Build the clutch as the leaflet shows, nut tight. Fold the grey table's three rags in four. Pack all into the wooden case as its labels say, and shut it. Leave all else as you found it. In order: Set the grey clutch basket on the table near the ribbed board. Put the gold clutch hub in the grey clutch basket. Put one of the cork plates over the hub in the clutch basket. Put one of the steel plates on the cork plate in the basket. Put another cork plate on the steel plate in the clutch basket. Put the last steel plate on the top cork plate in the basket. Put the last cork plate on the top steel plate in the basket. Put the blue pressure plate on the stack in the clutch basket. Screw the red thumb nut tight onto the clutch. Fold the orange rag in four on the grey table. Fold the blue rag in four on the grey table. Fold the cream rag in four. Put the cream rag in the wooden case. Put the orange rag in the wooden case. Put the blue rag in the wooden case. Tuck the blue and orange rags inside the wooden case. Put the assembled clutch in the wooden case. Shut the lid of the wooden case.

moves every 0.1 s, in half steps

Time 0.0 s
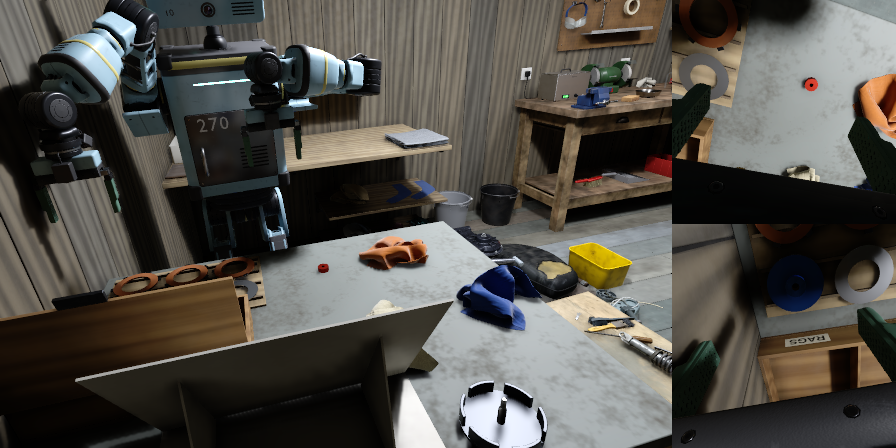C524 R361575446500600500596500529110e382481509 L459564492500600499595500530110e517522540

hold
L504496500500492500500
L510490499500480500500
L514484499500472500500
L516484500500470500500
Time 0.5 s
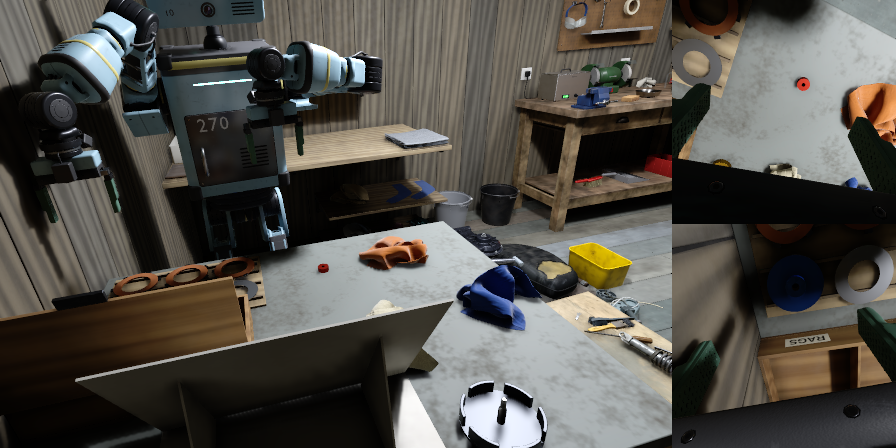C524 R361575446500600500596500529110e382481509 L461562492500600499590500544110e518521541

L514486499500470500500
L513486500500472500500
L515484501500472500500
L516484500500470500500
L514484499500470500500
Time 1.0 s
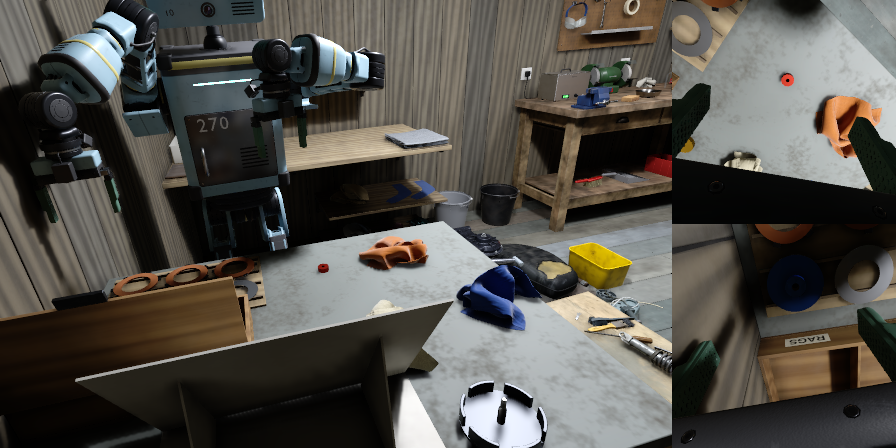C524 R361575446500600500596500529110e382481509 L465558492500600499574500567110e520519543

L514484499500470500500
L514484499502470501500
L516486500502472501500e507482508
L516486500500472500500e507470513
L516484500500470500500e507470513
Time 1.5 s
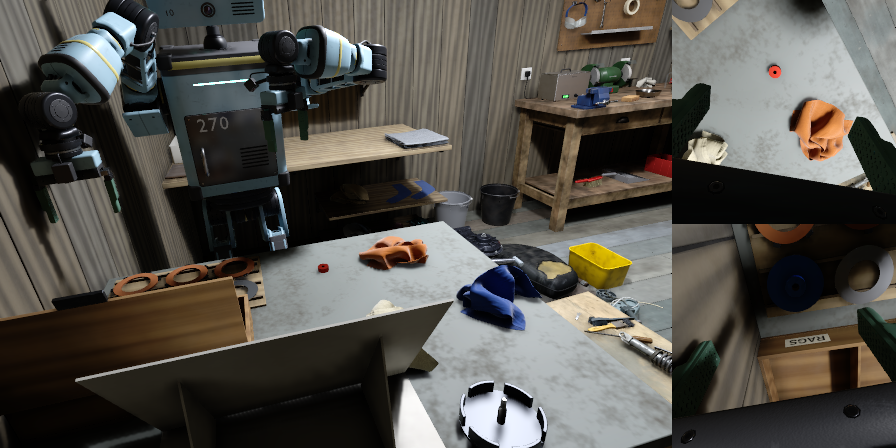C524 R361575446500600500596500529110e382481509 L469554492500600500556500583110e522515545

L513482500500470500500
L514486499500470500500
L514484499500470500500
L516484500500472500500
L516486500501472498500
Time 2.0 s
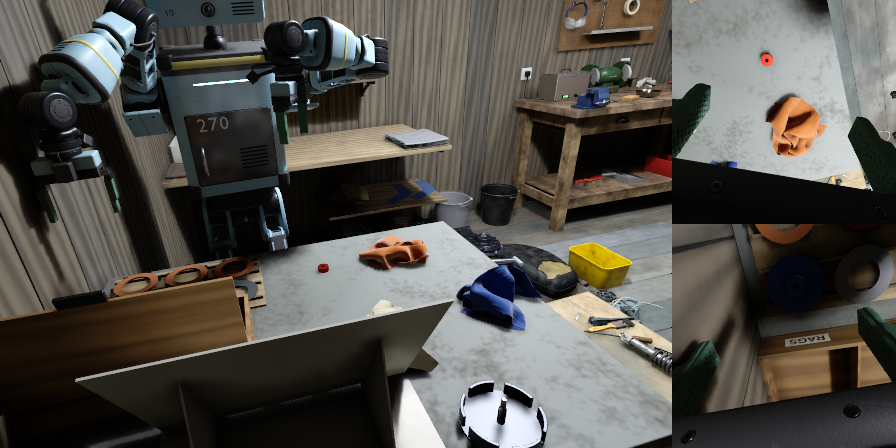C524 R361575446500600500596500529110e382481510 L473549492500600500528500596110e524511547

L514484499501470498500
L514484499500470500500
L514484499500470500500
L511490501500478500500
L504496500
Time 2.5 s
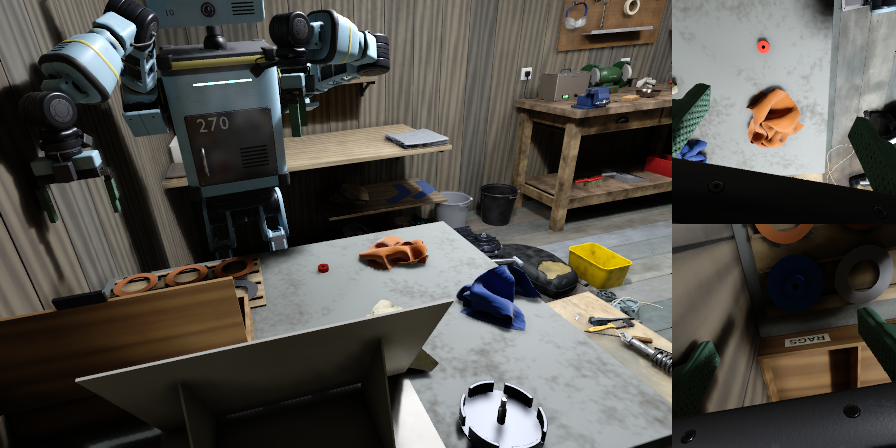C524 R361575446500600500596500529110e382481510 L476546492500600500504500600110e524509549

hold
hold
L501500498500502500500
L508504490497512496500
L516508484493522492500
L518512480491526491500
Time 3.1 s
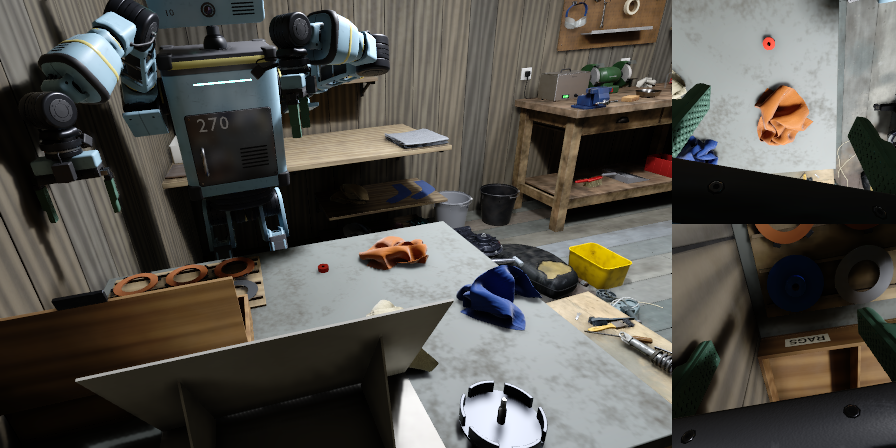C524 R361575446500600500596500529110e382481509 L477546491502600498510501599110e524509549

L517512477491526491500
L517512477491528491500
L517510477491528491500
L519510478491528491500
L519510478491526491500
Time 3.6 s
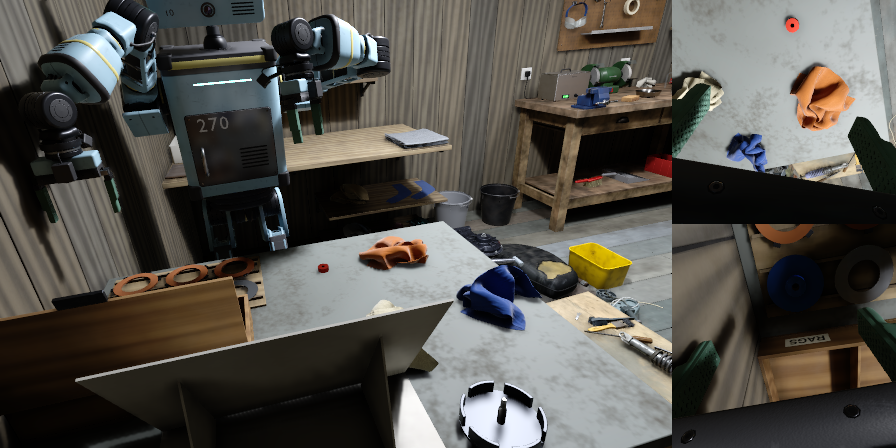C524 R361575446500600500596500529110e382481510 L483549484510599488538507592110e525511549

L516510479491526491500
L516510479491528491500
L515510476491528491500
L517510477491526491500
L517510477491526491500
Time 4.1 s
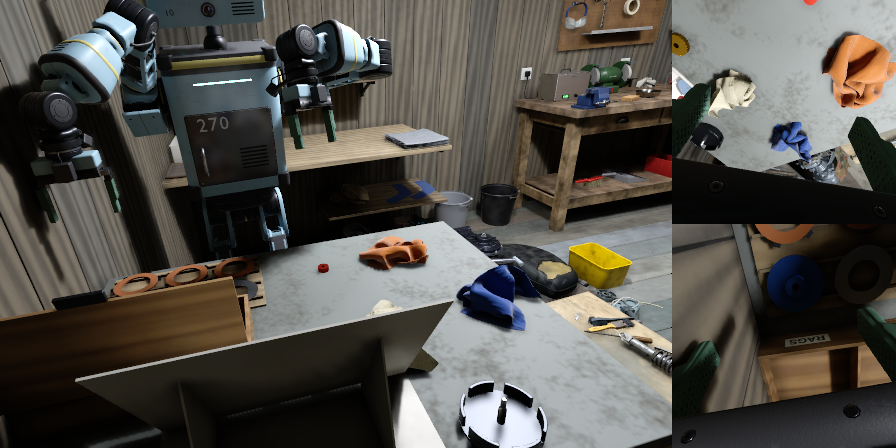C524 R361575446500600500596500529110e382481510 L487552478514596478560510579110e526513550

L516510479493528492500
L514510478493528492500
L515510476490526492500e509502509
L515510476490526492500
L516508479491528491500
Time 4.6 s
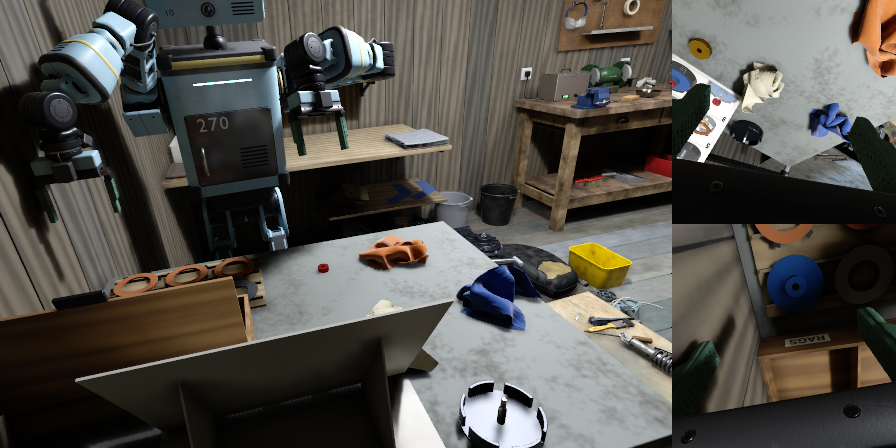C524 R361575446500600500596500529110e382481510 L491555472515593467579509561110e528514552

L516510479491526491500
L515510476491526491500
L514510478491528491500
L514510478491528491500
L514508478491526491500
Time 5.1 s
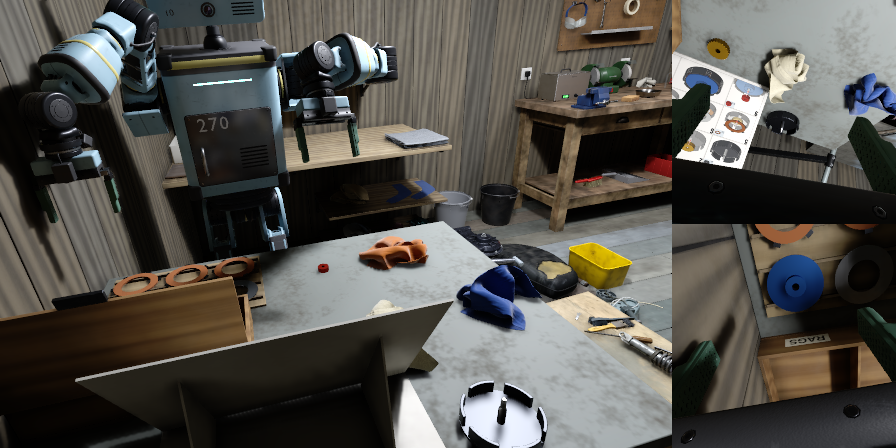C524 R361575446500600500596500529110e382481509 L496557466513589456592505538110e531517554

L514508478491526491500
L514510478491528491500
L513510480490526492500
L509506487
L505500496498504499500
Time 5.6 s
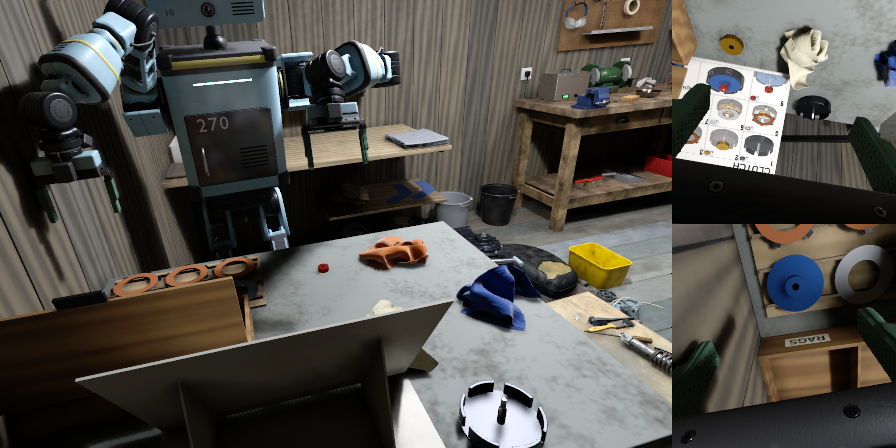C524 R361575446500600500596500529110e382481509 L499560461509585448599500517110e533519556

hold
hold
hold
B505505500
B513513500
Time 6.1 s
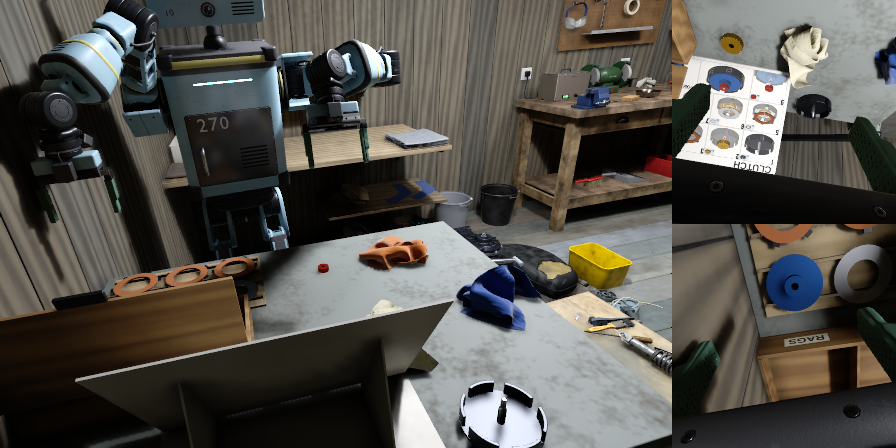C524 R361575446500600500596500529110e383481509 L499559461509585448599500517110e533519555

L504504497500500500500 B521521500
L510508494 B527526500
B530529500
B529528500
B524523500
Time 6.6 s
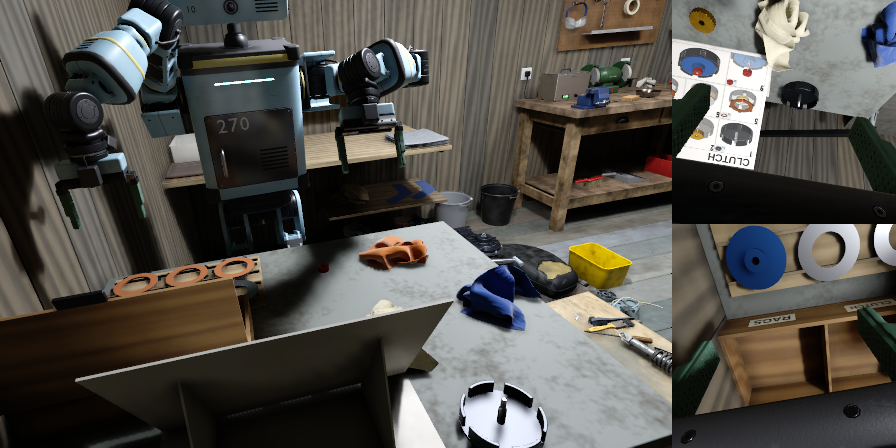C524 R379575436500600500596500529110e400481500 L517560451509585448599500517110e550519546

B517516500
B508508500
hold
hold
hold
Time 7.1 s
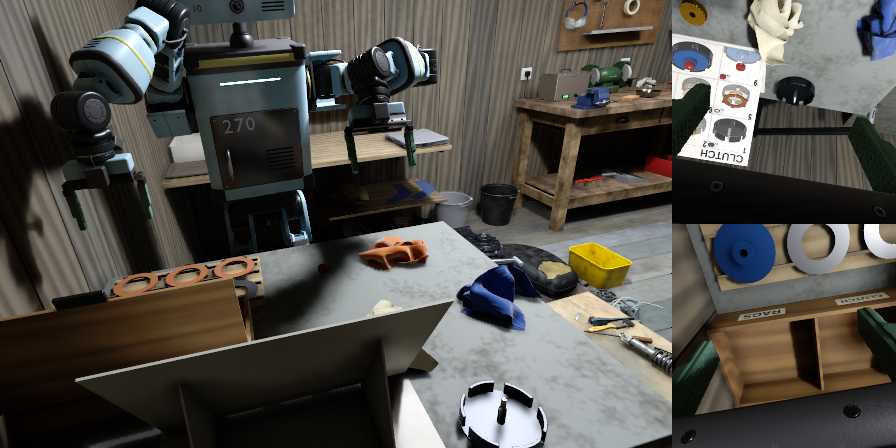C524 R384575433500600500596500529110e406481497 L522559449509585448599500517110e556519543

hold
hold
hold
hold
hold
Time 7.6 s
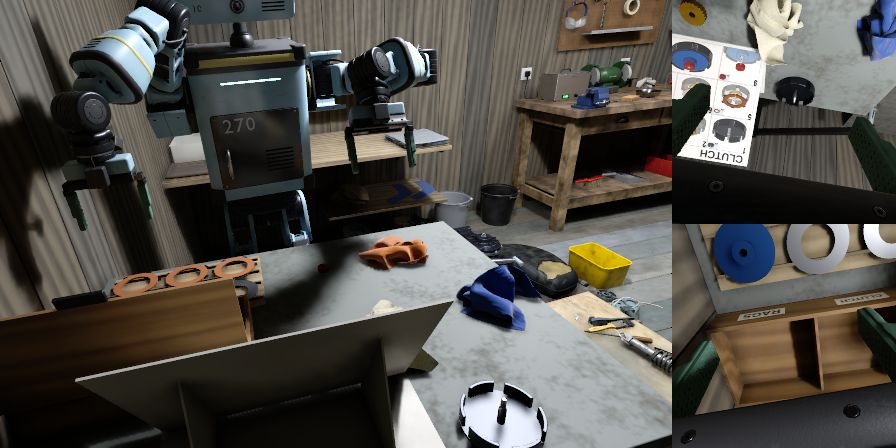C524 R384575433500600500596500529110e406481497 L522559448509585448599500517110e556519543

hold
L500500500
R500496500 L500496500
R500498500e504498500 L500496500e506506497
Re508502498 L500502500e510512494
R501508503 Le508514493
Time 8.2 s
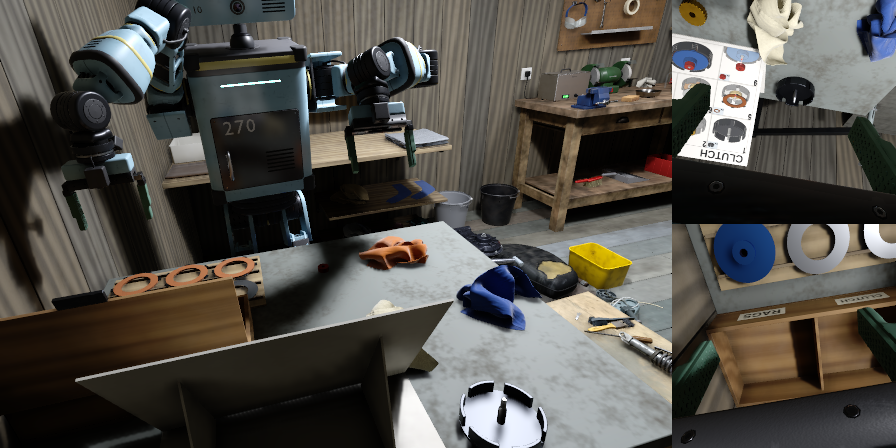C524 R384575433500600501596500529110e406482496 L522560449509585449599500517110e557521542

R501494498
hold
hold
hold
hold
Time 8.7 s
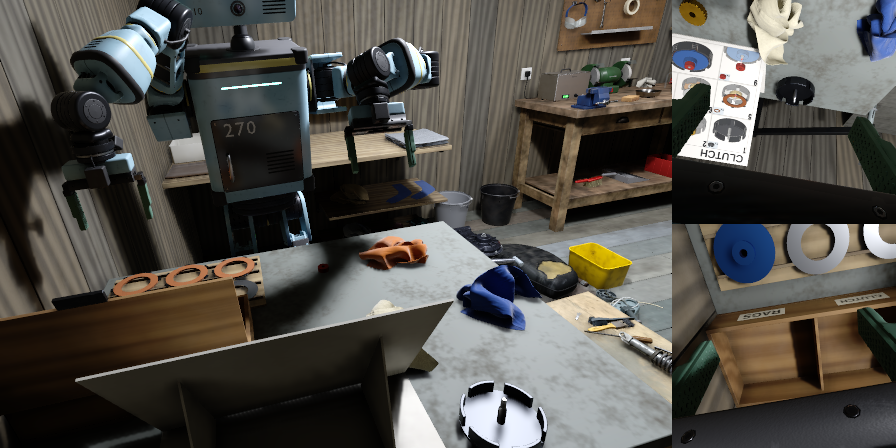C524 R384575433500600500596500529110e407481497 L522559448509585448599500517110e557521542

B500500502
B500500508
B500500518
B500500528
B500500537
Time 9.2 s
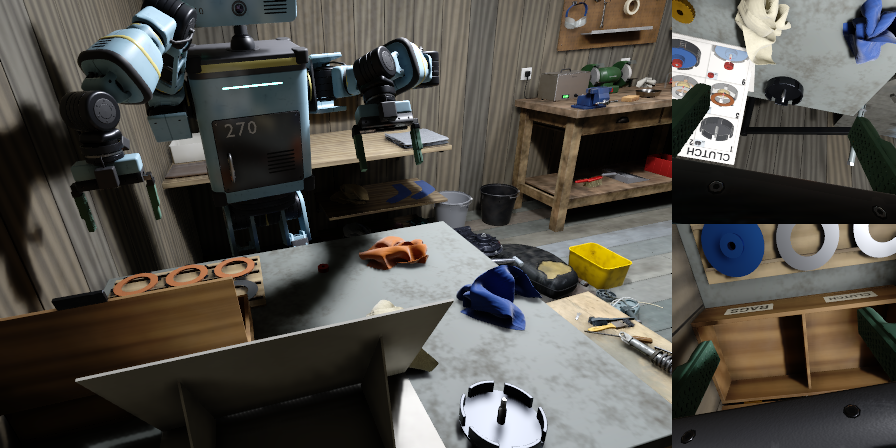C524 R391575431500600500594500534110e411481496 L528559453512585448598500522110e559521548

B500500545
B500500554
B500500561
B500500566
B500500571
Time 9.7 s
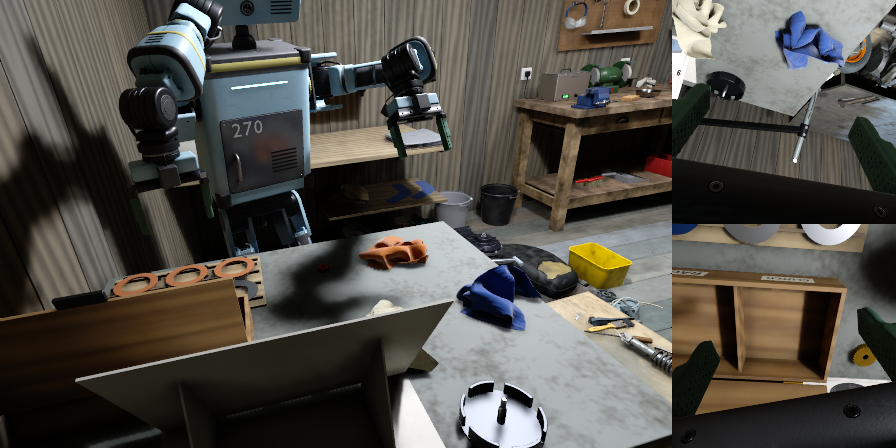C524 R422575426500600500585500553110e428481493 L552559476522585452591500541110e562521575

B500500575
B500500579
B500500581
B500500581
B500500582
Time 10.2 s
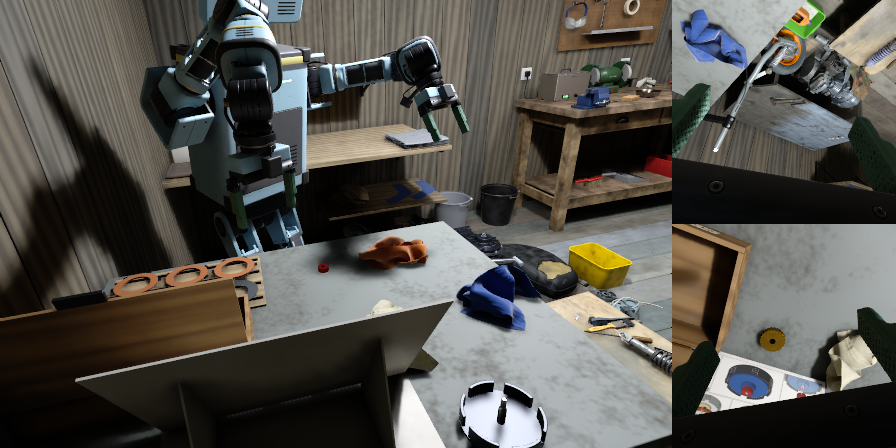C524 R461575429500600500568500573110e452481496 L573559511534585459577500563110e556521614

B500500581
B500500578
B500500574
B500500570
B500500564
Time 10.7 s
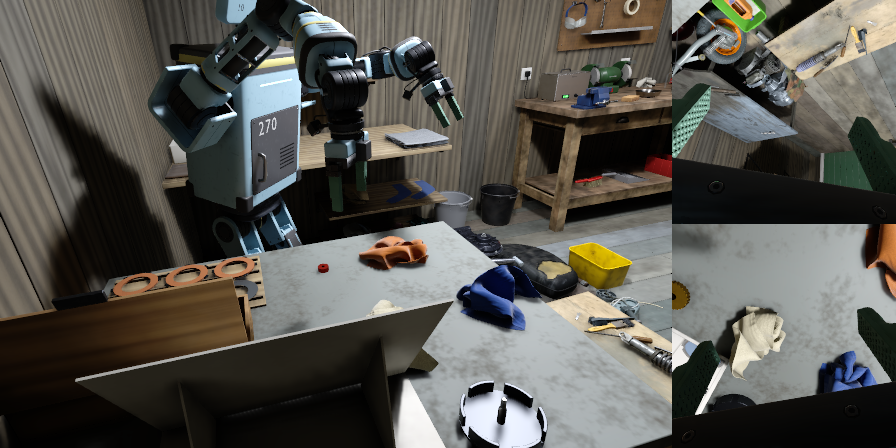C524 R505575446500600500542500591110e473481505 L586559559545585472554500584110e540521648

B500500557
B500500549
B500500541
B500500533
B500500524
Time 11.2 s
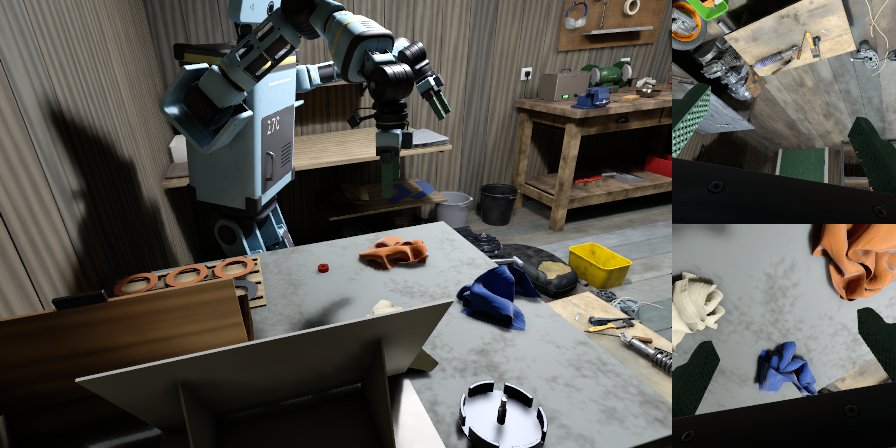C524 R526575460500600500527500596110e485481514 L587559585549585479539500592110e526521666

B500500513
hold
hold
hold
hold
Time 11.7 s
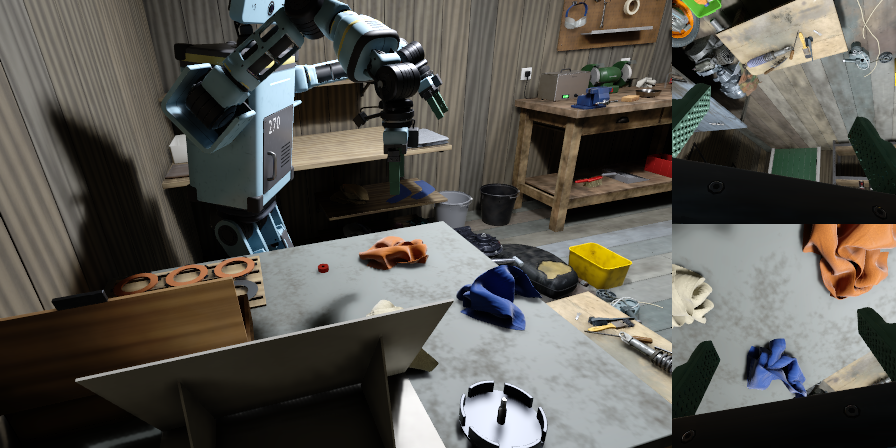C524 R529575464500600500523500597110e486481515 L587559590549585481536500593110e524521668

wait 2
R501502498
R501504494498502499500
R501506489496506498500
R501508485494510499500
R502510480492512498500
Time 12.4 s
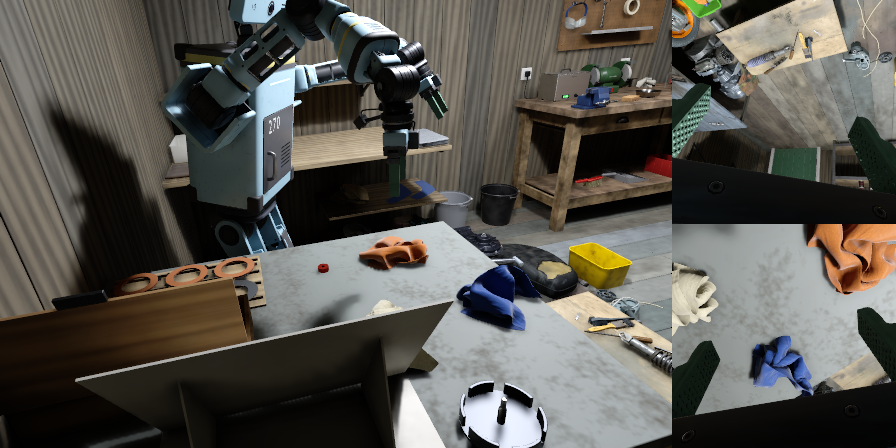C524 R530576462501600498527502596110e487482515 L587559590549585481536500593110e524521668

R502512476493514496500
R501514469491516495500e505508491
R501516464487518495500e507510492
R502518458485520494500
R500522454485522494500
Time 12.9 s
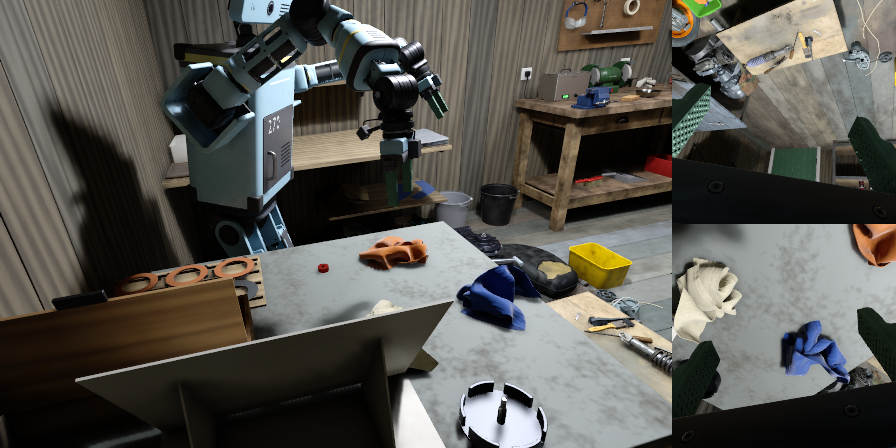C524 R530580453503599487542510590110e489486514 L587559590549585481536500593110e524521668

R501518448482526490500
R498518444481528489500e512520495
R494520440479528489500e512522491
R493518434477530488500e514526492
R494514428475532484500e515530494
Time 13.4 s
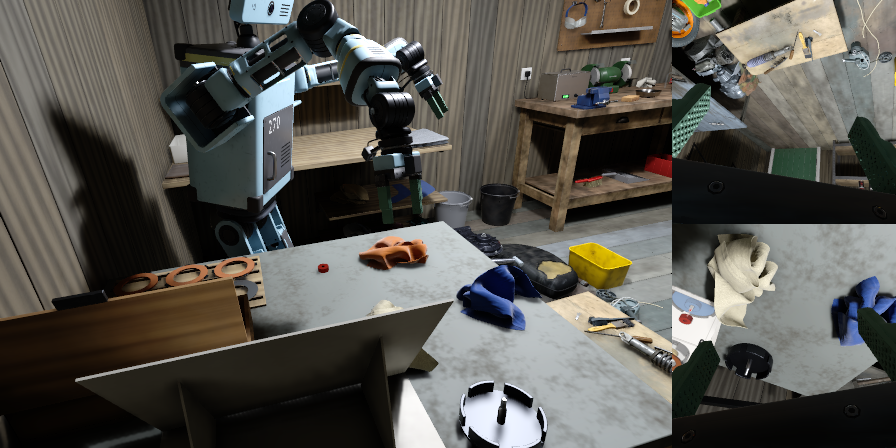C524 R529585437507595468565520573110e493492512 L587559590549585481536500593110e524521668

R490514426473532483500e516534495
R487508424471534482500e515534494
R483504422469534481500e515536494
R482498420467532477500e515538494
R481496419463532475500e515542494
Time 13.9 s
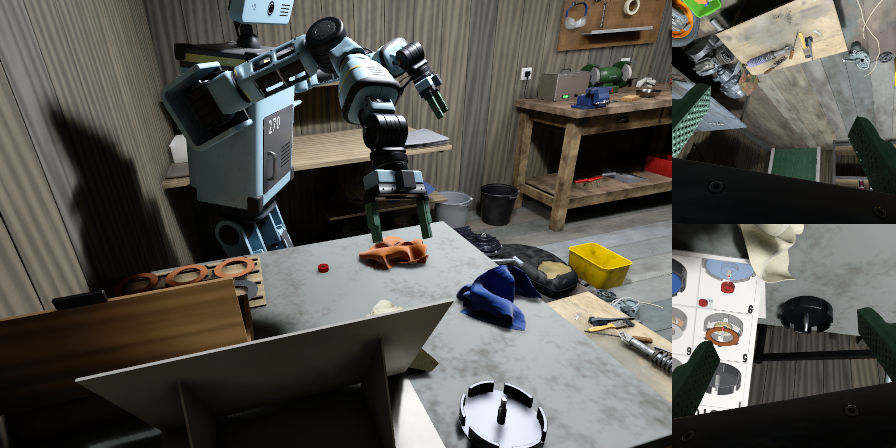C524 R525587417508581442587522544110e497502510 L587559590549585481536500593110e524521668

R477486417461532472500
R476480419460528469500
R474474422458526468500
R474466427457524465500
R476456432454518463500e508550493
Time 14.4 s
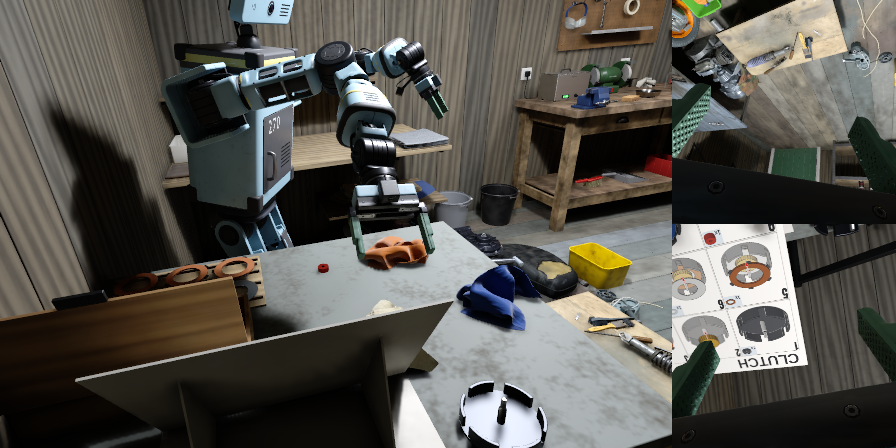C524 R519581395509551414599505513110e500515508 L587559590549585481536500593110e524521668

R474450438452514462500e507554495
R478444449451508460500e506560497
R482436458451504457500e504560497
R487430470451496457500e502562496
R489426483450490459500e499564497
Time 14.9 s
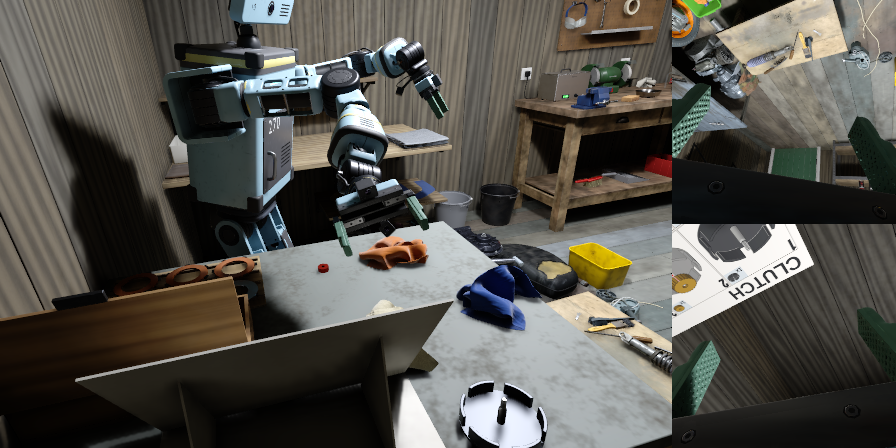C524 R513565382514504401595472512110e502530507 L587559590549585481536500593110e524521668

R495426497449482461500e497568496
R501420510447474460500e493570496
R505422523449466461500e489574494
R513420539448456465500e484576491
R519424553447448471500e478586486
